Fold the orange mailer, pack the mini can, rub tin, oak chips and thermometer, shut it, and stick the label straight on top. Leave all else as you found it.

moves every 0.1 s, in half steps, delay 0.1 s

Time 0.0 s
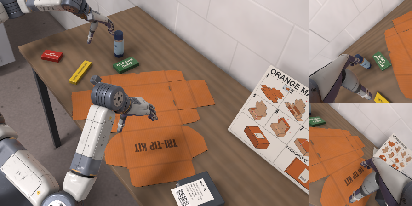C546 R497702422500600500579500562096t515488623i521606624m504606625r487607622l472604602e453699342 L456702540500600500421500438096t515512623i521394624m504394625r487393622l472396602e363680556

hold
R500494500 L500494500
R500482500e500482500 L500482500e500482500
R500464500e500464500 L500464500e500464500
R500448500e501450501 L500448500e500450500
R500444500e503450503 L499444499e501448499
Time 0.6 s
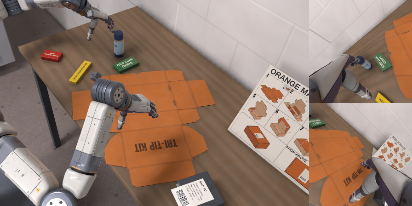C546 R497697422500600500579500562096t515488623i521606624m504606625r487607622l472604602e454696343 L456698540500600500421500438096t515512623i521394624m504394625r487393622l472396602e363676556

R500446500e503450503 L500444500e501450499
R500452500e500454500 L500452500e500454500
R500462500e497456497 L500462500e499458501
R500476500e494468495 L500478500e497468500
hold
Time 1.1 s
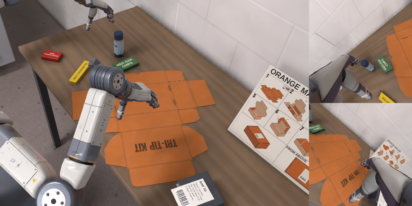C546 R497685422500600500579500562096t515488623i521606624m504606625r487607622l472604602e454684343 L456686540500600500421500438096t515512623i521394624m504394625r487393622l472396602e363664556

hold
hold
hold
hold
B500499500
